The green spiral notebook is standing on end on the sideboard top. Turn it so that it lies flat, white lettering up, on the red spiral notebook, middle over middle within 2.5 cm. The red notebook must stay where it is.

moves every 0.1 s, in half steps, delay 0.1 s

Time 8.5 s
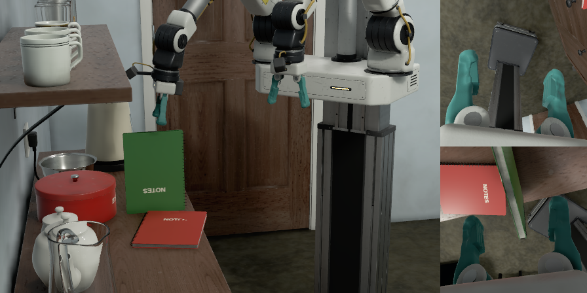C516 R459608689483598497481500598072e509516745 L537592662500600500417500556072e584502713

R492544499
R492548499
R492546499
R496534501
R498518499
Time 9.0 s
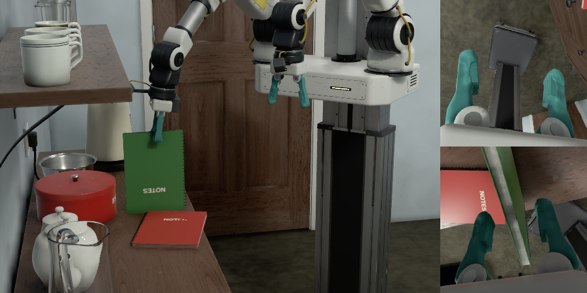C516 R456620688483598497481500598045e506523741 L536592662500600500417500556072e584502713

hold
hold
R503498503500500500460
R501498503500500500460
R501498503500500500460
hold
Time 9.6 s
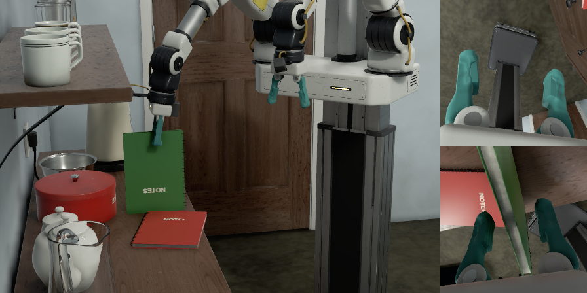C516 R456620688483598497481500598031e505523741 L536592662500600500417500556072e584502713

R502498501500500500469
hold
R502494501
R502478501
R502462501
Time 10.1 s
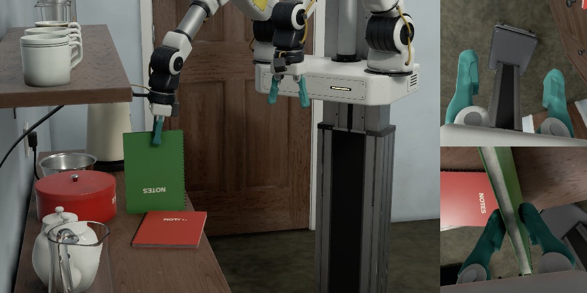C516 R456619688483599497481499598012e506523741 L536592662500600500417500556072e584502713

R501452503 L503498503
R503456503
R504468501
R502486501
hold
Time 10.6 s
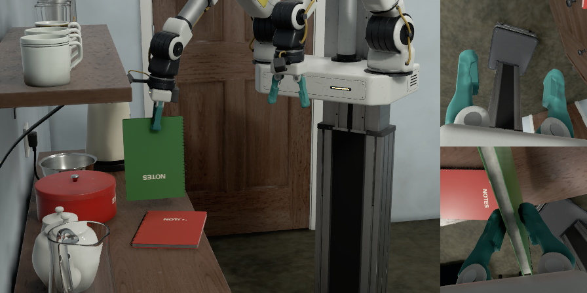C516 R456611688483598497481500598012e507519743 L537592663500600500417500556072e584502713

hold
hold
R505494498492502499500
R509492493484504498500
R513492488476506496500
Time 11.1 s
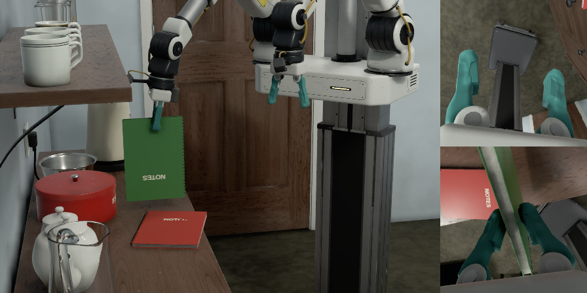C516 R457611687484598490483507598012e507518744 L536592663500600500417500556072e584502713

R516490484470508494500
R519490481466508494500
R521490478464508494500
R523494478462510493500
R523496478462510495500
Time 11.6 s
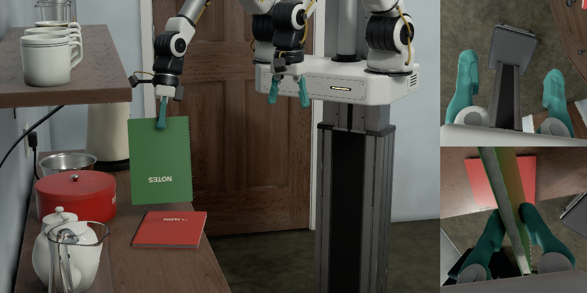C516 R462610681487591462492538592012e504513751 L536592663500600500417500556072e584502713

R523502478461510497500
R521504478461508497500
R518510479462508495500
R514514479463508496500
R510518478463510497500
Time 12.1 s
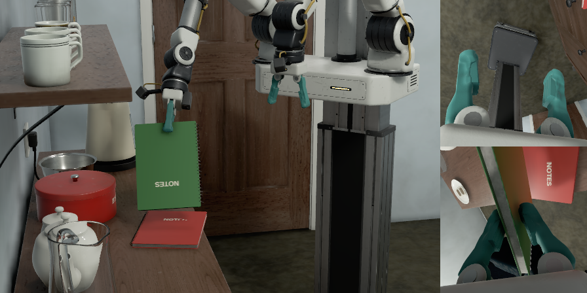C516 R466613676486577438500563578013e491518762 L536592663500600500417500556072e584502713

R506522477460510499500
R505528479458508498500
R503532480458508500500
R502538482458510500500
R502542484460510501500
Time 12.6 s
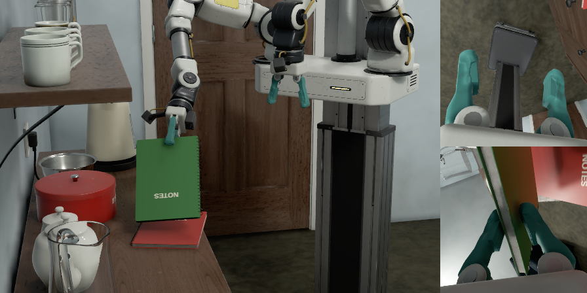C516 R466622670480549415507587549013e472546776 L536592663500600500417500556072e584502713

R503544486461508501500e486662546
R505542491465508503500e506652538
R507546498476506502500e515618524
R508548507487502500500e517582517
R509550516
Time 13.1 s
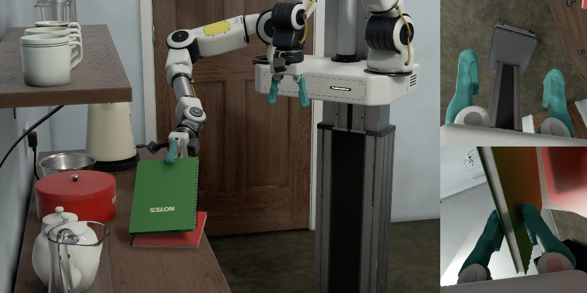C516 R466633668475531408508595530013e472578784 L536592663500600500417500556072e584502713

R511550523
R510552525
R509552522
R507546517
R506538513
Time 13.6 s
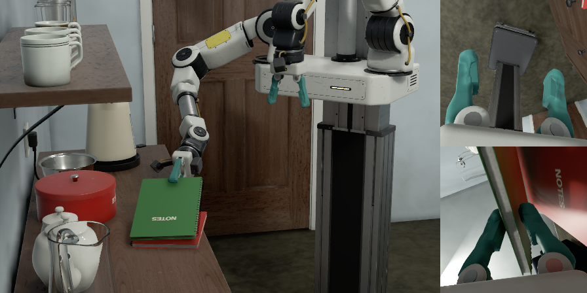C516 R468647674475530408508595529012e476590788 L536592663500600500417500556072e584502713

R506522508
R503508503
hold
hold
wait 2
R502498501500500500540
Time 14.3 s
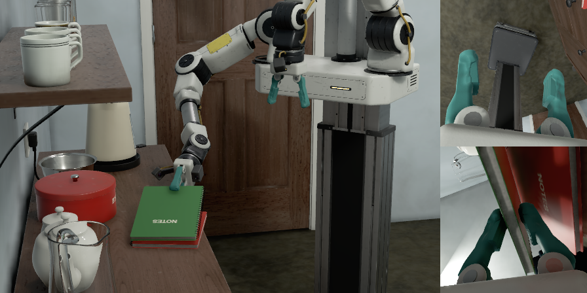C516 R468649675475530408508595530012e478592789 L536592663500600500417500556072e584502713

R502498501500500500540
R502498501500500500540
R502496501501500498540
R502496501501500498540
R502498501500500500540
R504498501
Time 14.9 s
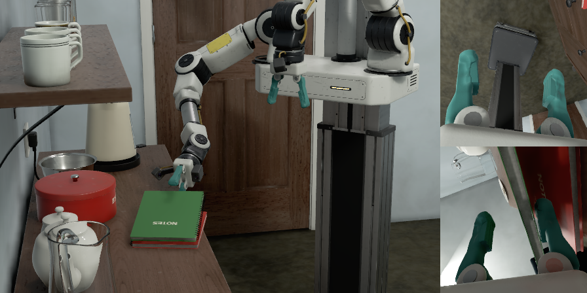C516 R468649674476531408508595530059e478592789 L536592663500600500417500556072e584502713

hold
R502496501504500499500
R500498500511500498500
R502500501519500494500
R503504499526500492500
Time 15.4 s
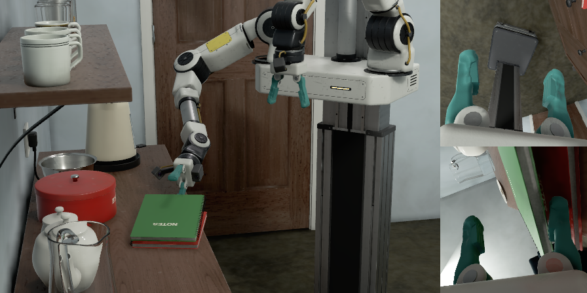C516 R468650674476537410510593536072e475586786 L536592663500600500417500556072e584502713

R502504501526500492500
R502502501521500495500
R503504503516500497500
R505512510
R508514520504500499500
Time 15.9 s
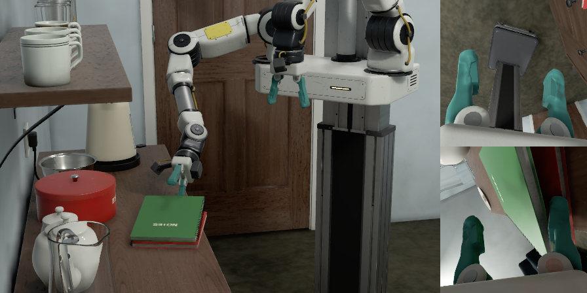C516 R468651675478552417513585550072e472575778 L536592663500600500417500556072e584502713

R511512529
R513496541
R517478559
R520454569
R519430566
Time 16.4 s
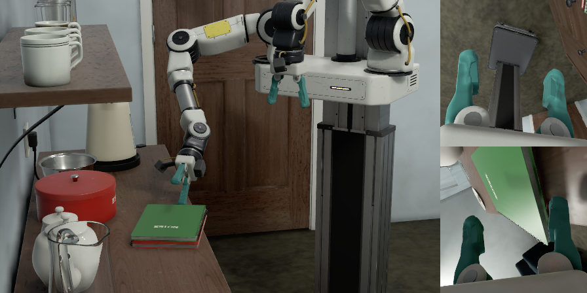C516 R471651685478553418513585551072e470571788 L536592663500600500417500556072e584502713

R517424553
R511438534
R507460517
R504480508
hold
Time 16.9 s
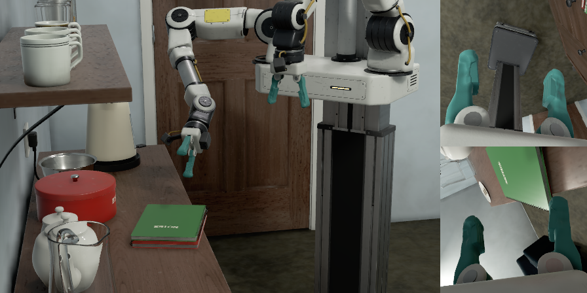C516 R474637695478553418513585551072e470558796 L536592663500600500417500556072e584502713

hold
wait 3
R503496499
hold
hold
hold
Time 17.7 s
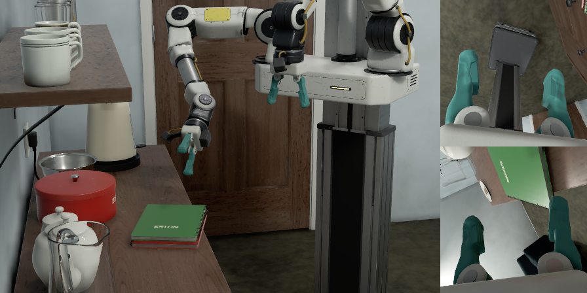C516 R474636695478553418513585551072e470558796 L536592663500600500417500556072e584502713

hold
hold
hold
hold
hold
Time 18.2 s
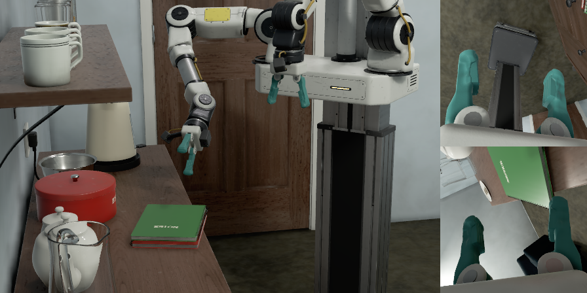C516 R474636695478553418513585551072e470558796 L536592663500600500417500556072e584502713

hold
hold
hold
hold
hold
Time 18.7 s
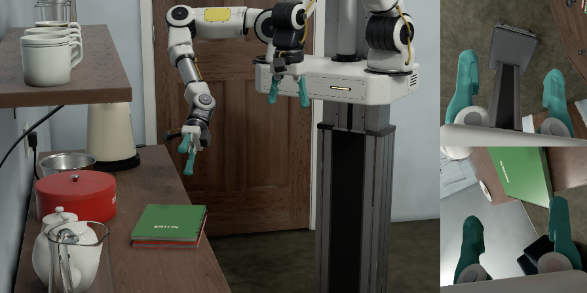C516 R474636695478553418513585551072e470558796 L536592663500600500417500556072e584502713

done
